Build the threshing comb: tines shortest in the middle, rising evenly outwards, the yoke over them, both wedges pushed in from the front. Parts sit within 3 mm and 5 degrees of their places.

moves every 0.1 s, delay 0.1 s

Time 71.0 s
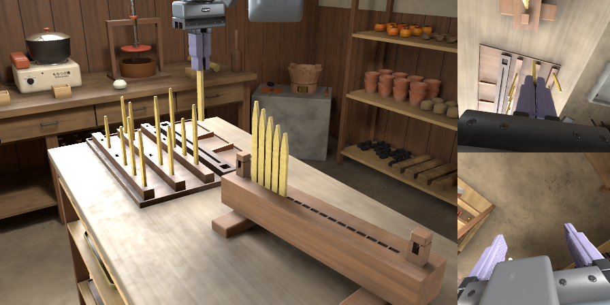C523 R454552765500600500508500600094e523463785 L493551467500600500419500441006e543458518

L532512458
L532512458499499500500
L532512458499498499500
L531513458
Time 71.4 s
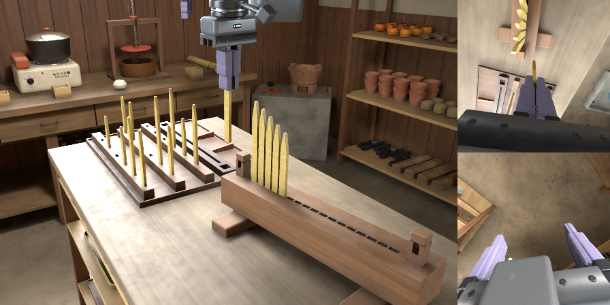C523 R454552765500600500508500600094e523463785 L507557448499600500421500439006e539465514

L531513458499498500500
L533513461
L534513467500498500500
L532516485
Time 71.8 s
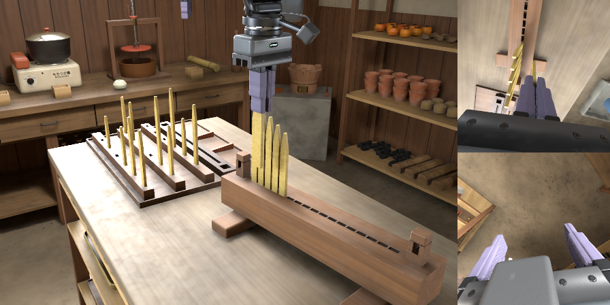C523 R454552765500600500508500600094e523463785 L522562430500600500422500437006e532478507

L529520502499499500500
L521523509499499500500
L511523510
L504515506
